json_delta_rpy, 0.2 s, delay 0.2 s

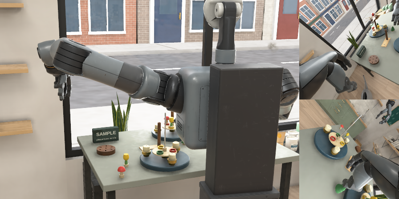R 578 -25 109, 17 5 -98, -22 98 1, 34, tips 17 22 123, 26 72 125, 6 72 125, -13 40 67. L 458 529 312, 1 0 -100, -96 27 -1, 48, tips 17 -15 124, 26 -79 125, 6 -79 125, -13 -40 67. Base. Camera -1096 447 670, 96 -17 -24, -17 -98 1

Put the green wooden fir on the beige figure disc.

{"right": {"position": {"x": 6.1, "y": -1.4, "z": -10.0}, "rotation": {"roll": 0.1, "pitch": 0.1, "yaw": -0.3}, "grip": 0.35}}
